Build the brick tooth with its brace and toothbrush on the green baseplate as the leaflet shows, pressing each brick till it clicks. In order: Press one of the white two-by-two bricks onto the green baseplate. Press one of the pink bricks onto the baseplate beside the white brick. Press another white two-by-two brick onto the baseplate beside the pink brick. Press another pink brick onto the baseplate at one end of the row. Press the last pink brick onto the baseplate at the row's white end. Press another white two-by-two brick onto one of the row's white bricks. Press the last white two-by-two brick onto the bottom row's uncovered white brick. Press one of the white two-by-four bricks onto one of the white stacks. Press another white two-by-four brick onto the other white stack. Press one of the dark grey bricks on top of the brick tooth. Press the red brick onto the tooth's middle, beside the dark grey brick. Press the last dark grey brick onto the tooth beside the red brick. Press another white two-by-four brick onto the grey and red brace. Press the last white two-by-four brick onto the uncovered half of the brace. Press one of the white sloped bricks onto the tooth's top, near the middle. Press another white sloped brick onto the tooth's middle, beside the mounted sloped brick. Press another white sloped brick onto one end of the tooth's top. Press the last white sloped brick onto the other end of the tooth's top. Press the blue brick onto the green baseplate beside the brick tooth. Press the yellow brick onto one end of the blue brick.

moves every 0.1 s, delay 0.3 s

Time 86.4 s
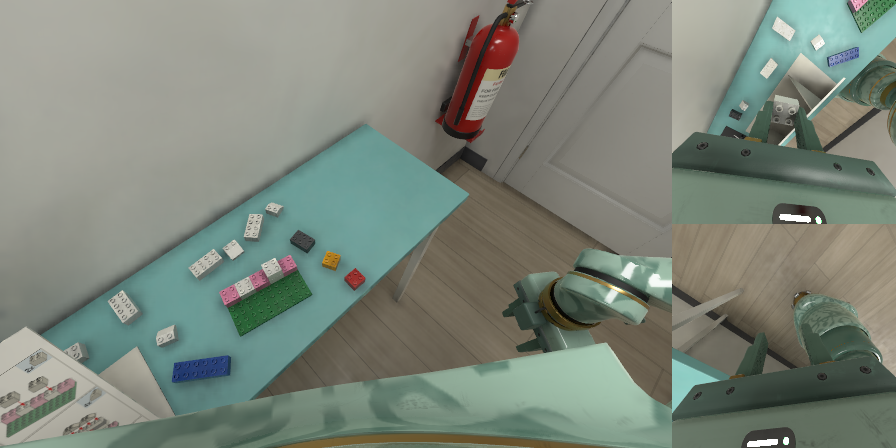C557 R579642282499600500512501401048e635546260 L389582266500600500591500458031e365539200 E491557

hold
hold
L513502508500503500500
L526504517500507500500
L537507526500510500500
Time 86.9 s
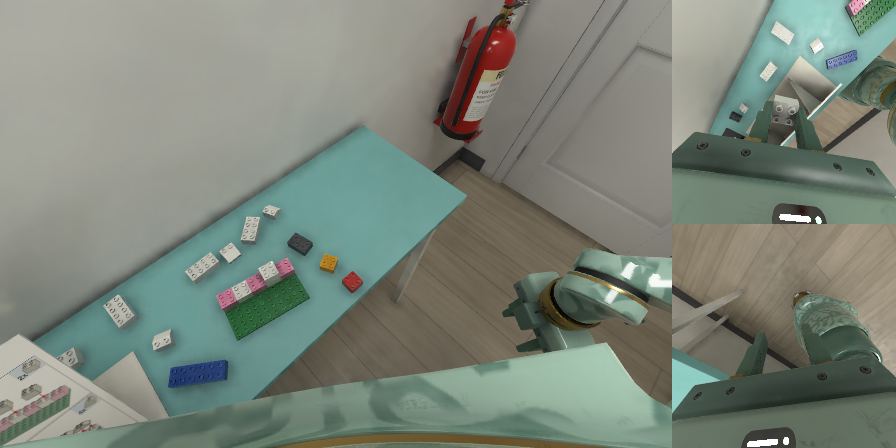C557 R579642282500600501512501401048e635546260 L390582266500600500591500458031e365540199 E491557

L542510530500511500500
L542518529501511500500
L540527525501511499500
L538535520501510499500
L536539518501509499500
